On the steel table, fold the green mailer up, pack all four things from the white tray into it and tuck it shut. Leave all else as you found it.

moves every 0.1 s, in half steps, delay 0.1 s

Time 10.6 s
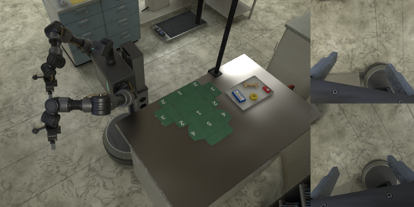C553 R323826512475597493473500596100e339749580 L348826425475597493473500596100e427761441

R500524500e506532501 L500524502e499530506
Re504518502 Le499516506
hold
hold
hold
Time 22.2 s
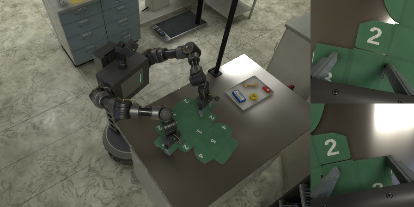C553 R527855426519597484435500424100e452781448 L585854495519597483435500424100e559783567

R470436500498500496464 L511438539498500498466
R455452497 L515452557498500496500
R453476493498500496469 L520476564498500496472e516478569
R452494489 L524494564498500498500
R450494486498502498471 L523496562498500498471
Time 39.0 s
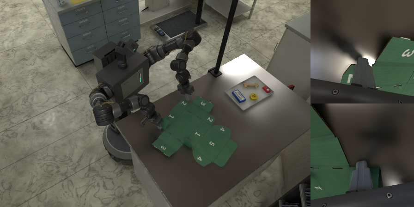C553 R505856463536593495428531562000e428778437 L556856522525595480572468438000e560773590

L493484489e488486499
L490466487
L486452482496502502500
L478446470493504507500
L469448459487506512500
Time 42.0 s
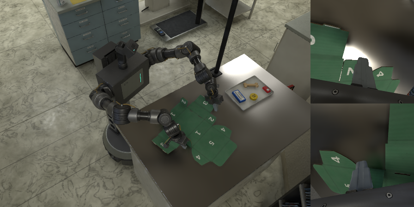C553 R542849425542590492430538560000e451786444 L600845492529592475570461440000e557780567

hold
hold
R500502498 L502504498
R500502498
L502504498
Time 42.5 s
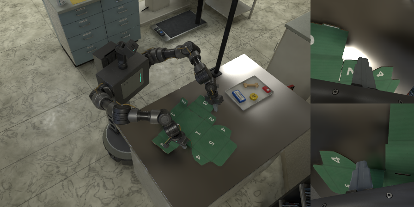C553 R542850424542590492430538560000e451786444 L601846491530592475570461440000e557780567

hold
hold
hold
R498516516500506500500 L504524502500506500500
R495534529500510500500 L508550501500510500500
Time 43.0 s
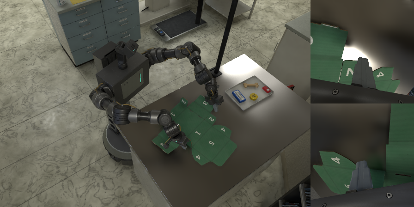C553 R543850424542590492430538560000e451786443 L601846491530592475570461440000e557781566

R499538526500510500500 L508556501500508500500
R504530516 L502540496500504500500
R512514515 L489516489
R519508522 L480502482
R519508522 L484502482
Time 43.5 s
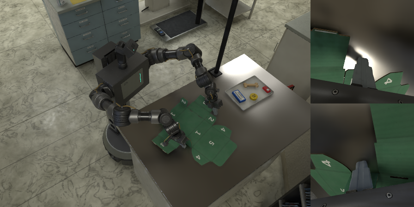C553 R543856429542590489434539564000e452788442 L600855490528592473566461436000e561786567

R516508514 L495502489
R513508511 L497502492
L493502491
L488502487
R502508502502498500500 L486500484
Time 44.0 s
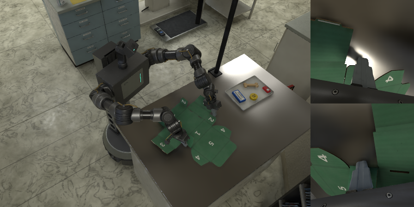C553 R545856432541590488434538564000e454788444 L599855488529592474567461437000e559786564

L488494485
L488484487
L488466487
R504508504 L486452484
L476444471493506507500
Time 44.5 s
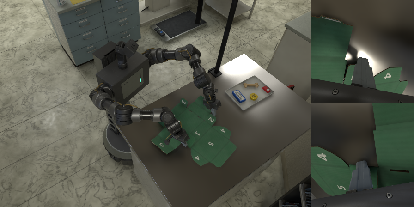C553 R545856431541590489434538564000e454788444 L598851487529592474567461437000e557784563

L465446460489508511500
L454462447484510516500
L447482440482510518500
L444508436482512518500
R502504500502498502510 L447532440486510518500e513524492
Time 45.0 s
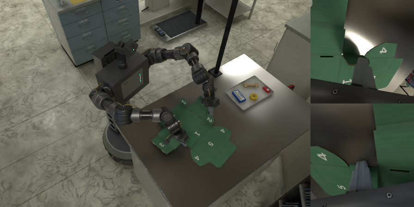C553 R545856432542590489434539564000e454789444 L588839477518591462567460437000e554781561

R489490493502498504507 L455558447491508513500e512530484
R471468489507500507519 L467574460
R455436509516500516500 L485582474
R443410547525498525536 L488548485
R446408585525498527500 L496488504
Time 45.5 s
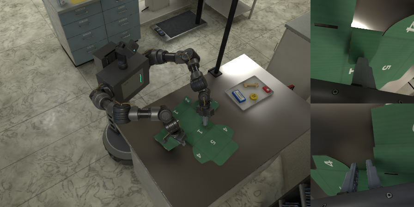C553 R538847432535594496431528566025e451784444 L579852465510590457567462436000e556787558

R458428604521500524524e513446559 L510432519
R479462611516500518500e510458551 L530408531504498496500
R491484612512500513518e507468541 L538416546507496493500
R497496615509500511500e512482533 L510438569512494497500
R499494615509500509518e515488528 L473458592516496502500
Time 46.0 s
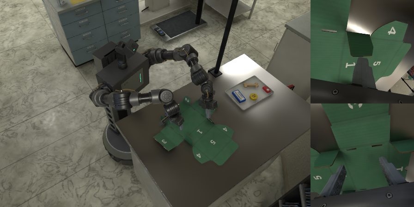C553 R531835458519598511428507569072e453772457 L584836473514591460567461436000e552781559

R502496619509500509500 L431474601515498508500
R502496617509500509518 L407486600514500513500
R499496615509500509500e523492538 L396496595512500513500e516472583
R500496607509500507500 L394502593509500511500e514478581
R498498571507498505500 L392506593507500509500e515486579
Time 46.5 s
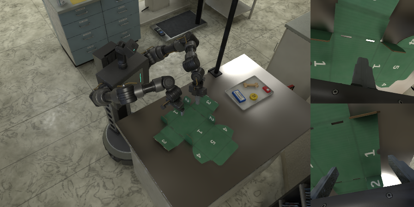C553 R531834487511598518428496569104e458770465 L565831497507595470570474433000e555771578

R500498530 L390512593505502507500e517492573
L394516593505502505500e512494567
L403516584
L436510554502500504500
L471504524
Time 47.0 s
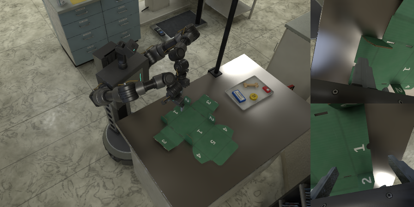C553 R531833494510598520428493569104e460769468 L538834520504596473570478432000e558768597

hold
hold
hold
hold
hold
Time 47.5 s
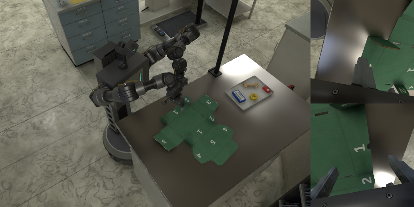C553 R531833494510598520428493569104e460769468 L538834521502596474571480432000e558768597

R498498502 L496498500
R496498502 L496496500
hold
R498498500
hold
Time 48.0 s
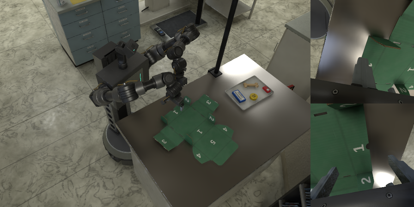C553 R530833494510598520427493569104e460769468 L537834521502596474571480432000e558768598

hold
R509536505500502500500 L515526506500502500500
R518570512500506500500 L527552511500504500500
R526592515500506500500 L538568514500506500500
R528586515500504500500 L540564511500506500500
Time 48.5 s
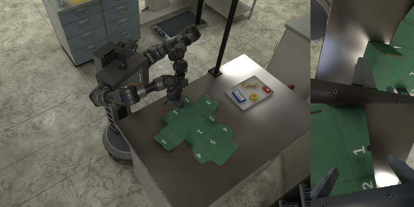C553 R532842495510598519429493570104e462773466 L540840522502596474569480431000e561771598

R518570512 L529542505
R505548507500502500500 L516516496
R498532502
R498524498 L501494494
L514480484
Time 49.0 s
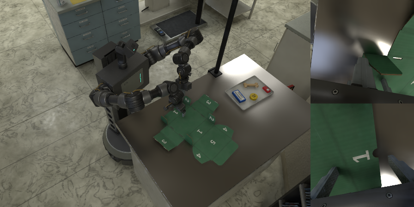C553 R536855498512597519430494572104e468783463 L546847523502596473568479429000e566777599

R500518498 L531464470e482480486
L539460457
L545468450
L550482446
R498516498505500505480 L556492443
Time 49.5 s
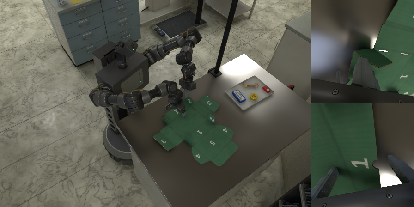C553 R536855497513598517430497572104e468783463 L553839515501596474568480429000e562774595

R505516493 L556504443
R511516487505500507464 L552512446
R513516486 L536514464
R511518489505500507473
R513518486
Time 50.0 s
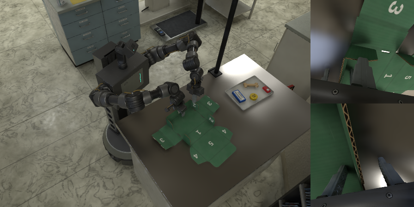C553 R539856494513598517431497572059e469783463 L563838504501596474568480429000e561775584

R513518486505500505473
R514518484
R512518484
R509518489
hold
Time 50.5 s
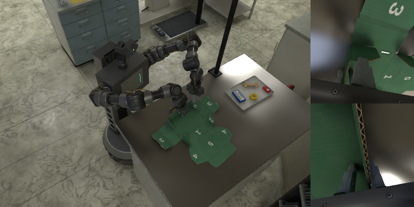C553 R542856491512598518431495572025e471784465 L563839504502596473568479430000e561775584

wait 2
R505518495
L505504495
L509506493
L509506493
hold
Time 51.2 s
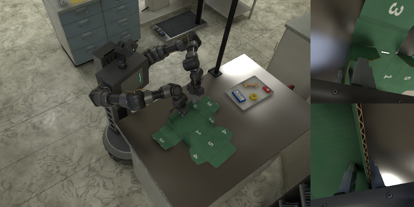C553 R542856491512598519431495572025e471785466 L564839504502596473568479430000e561775584

L505504495
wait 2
R505520495 L533488472496508496500e488490485
R505522495 L562474444491516493500
R505526495 L577476422489514489500
L577492414489506489500
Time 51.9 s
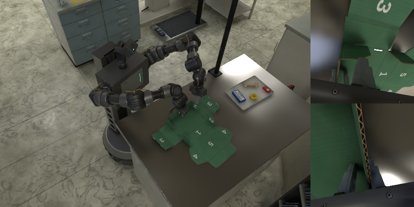C553 R542856491512598518431495572025e471785465 L569836499503595470563475427000e559774581

R505528495 L576500409487500489500
L578502406487500489500
L578500406487500489500
L576504409487500489500
L570516413487498489500
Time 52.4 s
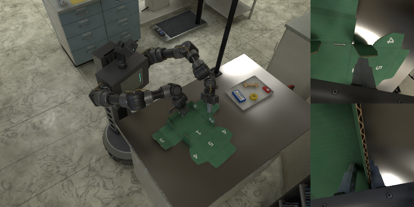C553 R542856491512598518431495572025e471785465 L587833478510591460559462428000e553780561

L563532422489498489500
L541560451
L516582482498500498500
L500564504502500502500
L494526515504500504500
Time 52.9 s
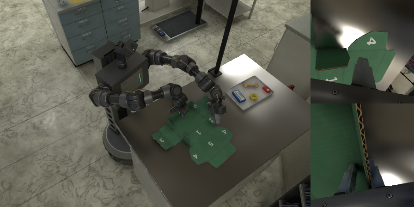C553 R542856491513598518431495572025e471785465 L598843464516587454556454432000e551793548

L486490518507500505500
L480480522507500507500
L477474531507500507500e497460527
Re504508498 L472470538507500507500
L467476546504500504500
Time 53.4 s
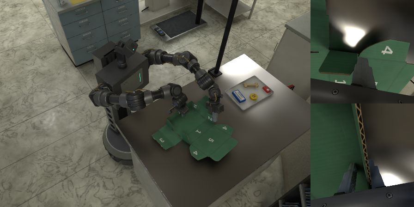C553 R542856491512598518431495572025e471785465 L594842469513590457558458430000e553788553

L463486549500500500500
L464498551
L466508550504500504510
L471518542518500514507
L476520535529500525525
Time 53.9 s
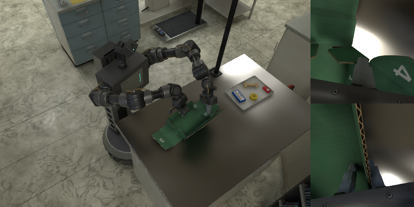C553 R542856491513598518431495572025e471784466 L584837481513590458558459430000e559781569

L475516529531500527500
L473514531527500521540
L477512529520500516500
L483510526518500516540e475488479
L488506520518500514529e467486474
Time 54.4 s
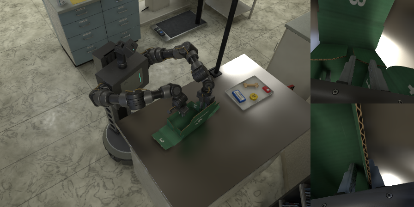C553 R542856491513598518431496572025e471784466 L576840490496597478563485424035e553779562

L490508515518500514510e466488470
L491522511513500511500e484500480
L495532507509500507500
L498530504
hold
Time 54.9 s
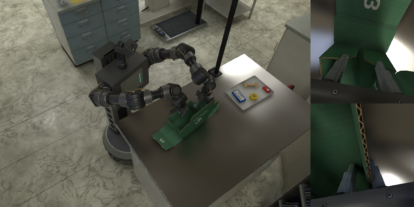C553 R542856491513598517431496572026e471784466 L573840494488598487564498423057e547777557

hold
L502528500
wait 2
R506500497505506505508
R504468500505512505509
R504426500
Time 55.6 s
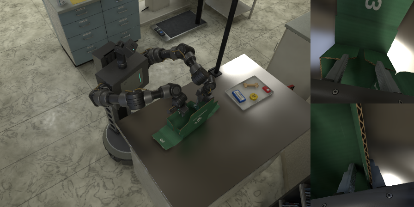C553 R542856491513598517432496573027e471784466 L573840494487598488564499423057e547777557

R495398493500502502492
R471404457494482501500
R446426418486462502482
R431450393480446500500
R427468392478436501494e435442496 L500528498502502500500
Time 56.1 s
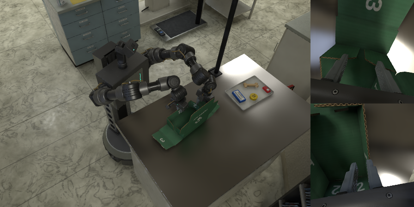C553 R536835483510598514426498567017e464771472 L573840494486598488564500423058e547777557

R432484399476434501500
R437496407474432501496
R442504414474432499500
R442508414473432497495e437486461
R442512416475432493500e426500434
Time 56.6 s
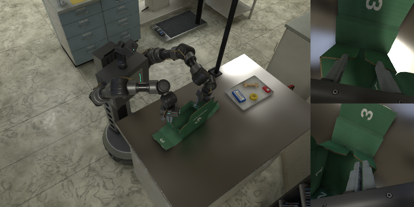C553 R519831459507600498401508515005e448760469 L573840494486598489564500423058e547776557

R444520418479432488500e414512417 L502528498
R448528421484432482500e398528401
R451538423487434477500e383544397
R451544427491434473500e374558402
R454544433493438473500e376574408
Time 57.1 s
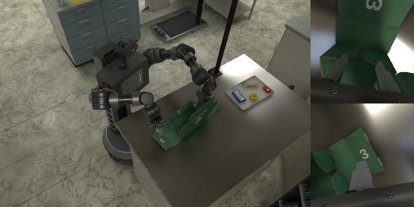C553 R504836438525596490412518456000e424764447 L573840494486598489564500423058e547777557

R473528457496460480500e420558439
R492512483e467528474
hold
hold
hold
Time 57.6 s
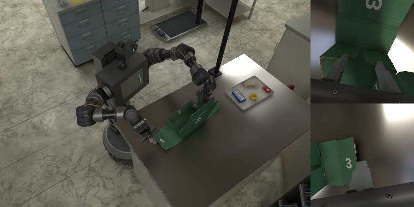C553 R497842429540592496432527432000e407775434 L573840494486598489564500423058e547777557

hold
R504502498
R508502497
R509504495
hold
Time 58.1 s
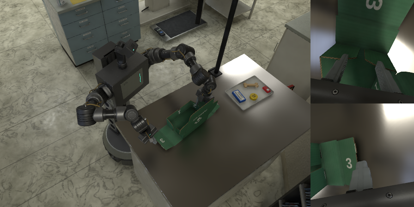C553 R497842429540592496432527432000e407775435 L573840494486598489564500423058e547777557

R504502498
hold
hold
R504528502502498498500
R504554504505498495500 L504530500
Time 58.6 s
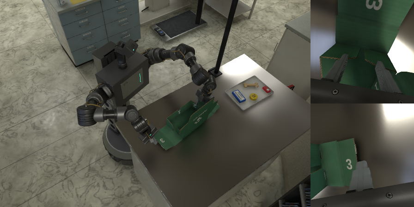C553 R498842429540592496432527432000e408775435 L573840494486598489564500423058e547777557

R504570504507498493500
R507564505507498493500
R516542512504498496500
R524512517502498496500
R526484519509496489500
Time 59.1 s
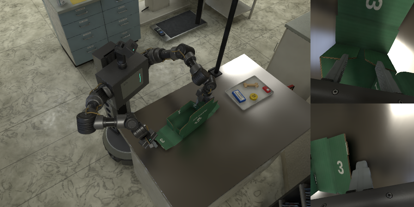C553 R499855430544590501434533432000e407784428 L573840494486598489564500423058e547777557

R526466515518492480500
R530456519525488471500e460530483
R541458527530484466500e467538480
R553468538529486468500
R553486538520490478500
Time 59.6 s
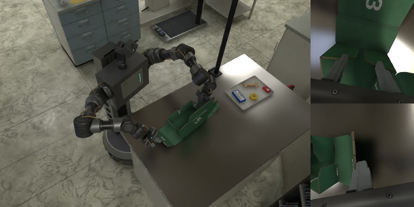C553 R506847436559578518448555434000e401789425 L573840494486598489564500423058e547777557

R538526528500500500500
R516562512482508520500
R504558502475512529500
R500530498479510525500
R508486503488506516500
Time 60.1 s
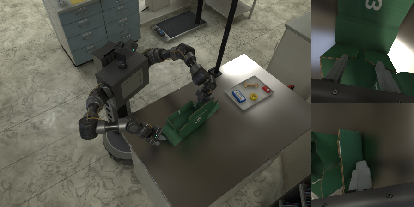C553 R512853441558580516447552434000e409790425 L573840494486598489564500423058e547777557

R519454510495502507516e524456529
R533432510494500497500
R545428505487500491537
R559432503482500488500
R569440506480500486519
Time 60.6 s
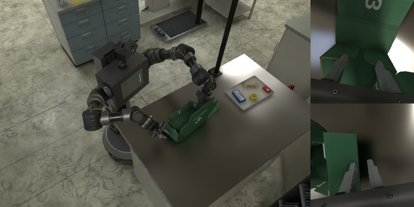C553 R516842443556583507443545431029e415780432 L573840494486598489564500423058e547777557

R578456513480500484500
R581476523482500486500
R570506530487504491500e562486529
R552530532490506501497
R528544533489510511500
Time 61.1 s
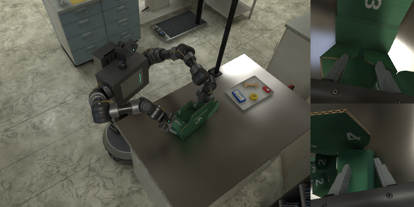C553 R534832447565576495448540425048e428774439 L573840494486598489564500423058e547777557

R509550529484516520500
R502548518479520527500
R505548507473524531495
R506552497473524531500
R503558494477522529490
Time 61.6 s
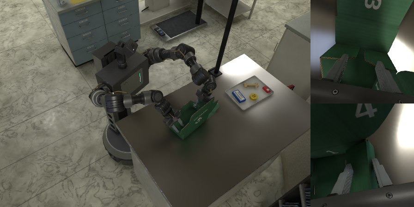C553 R537843453550583475432519429041e446770453 L573840494486598489564500423058e547777557

R497548488486514520500
R497536492495506511490
R490524487498502504477
R490516487500500502490
R497510492500502502493
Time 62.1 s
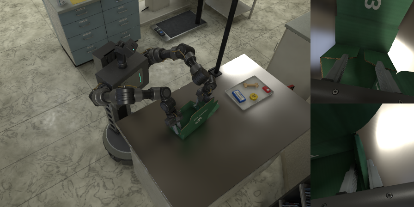C553 R535851451534585460424501435015e457771462 L573840494486598489564500423058e547777557

R499510494500502502494
R501506494500502502485
hold
hold
hold
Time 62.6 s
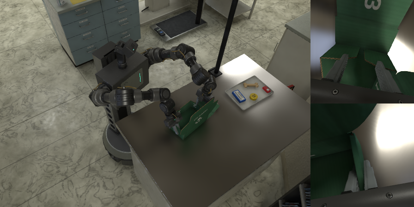C553 R534852451534585461424500435009e456771461 L573840494486598489564500423058e547777557

hold
hold
R502514496500504500507e502500504
R502522496
R502530496
